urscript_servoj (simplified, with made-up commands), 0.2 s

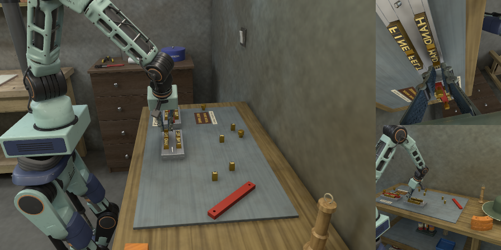R joints 50 27 36 118 14 49 64, 425 -15 72, 0 46 -89, -100 0 0, 15. Torso joints 416. Base. Camera 460 -929 517, 5 90 -44, 100 -7 -3
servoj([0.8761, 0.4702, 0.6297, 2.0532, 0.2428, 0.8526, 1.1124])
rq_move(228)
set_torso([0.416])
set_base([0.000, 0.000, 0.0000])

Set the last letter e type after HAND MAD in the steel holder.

servoj([0.8708, 0.4830, 0.6233, 2.0602, 0.2383, 0.8319, 1.1080])
rq_move(238)
